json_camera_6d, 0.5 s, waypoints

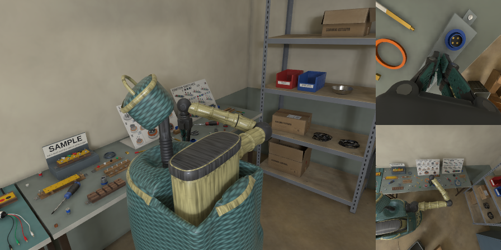R -10 95 1548, 6 92 38, 89 12 -43, 6. Base. Camera 735, -6 -92 -39
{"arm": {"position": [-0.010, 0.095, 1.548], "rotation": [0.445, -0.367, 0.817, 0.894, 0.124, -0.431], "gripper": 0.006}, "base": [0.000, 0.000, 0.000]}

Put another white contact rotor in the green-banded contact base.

{"arm": {"position": [-0.010, 0.095, 1.548], "rotation": [0.445, -0.368, 0.816, 0.894, 0.129, -0.429], "gripper": 0.024}, "base": [0.000, 0.000, 0.000]}
